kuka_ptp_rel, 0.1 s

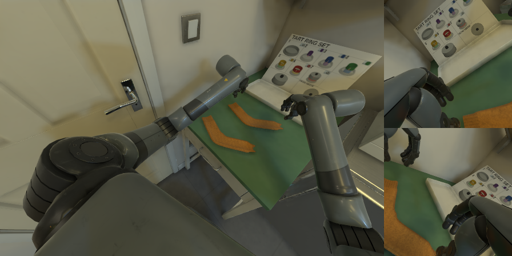R joints 39 21 -21 94 25 -74 15, 697 -112 927, 17 5 -98, 92 34 18, 31, tips 17 23 124, 26 70 125, 6 71 124, -15 71 121. L joints 45 20 -20 83 24 -71 16, 737 124 924, 16 -5 -99, -95 27 -16, 31, tips 17 -23 123, 26 -71 125, 6 -71 125, -15 -71 121. Torso joints 589. Base. Camera 115 39 1338, 54 32 -78, 52 -86 0

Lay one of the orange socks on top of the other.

R: PTP_REL {A1 0.15, A2 -0.05, A3 -0.18, A4 -0.62, A5 0.08, A6 0.02, A7 -0.13}
L: PTP_REL {A1 0.32, A2 -0.13, A3 -0.18, A4 -0.77, A5 0.21, A6 -0.21, A7 -0.09}
L: GRIP(31.0)
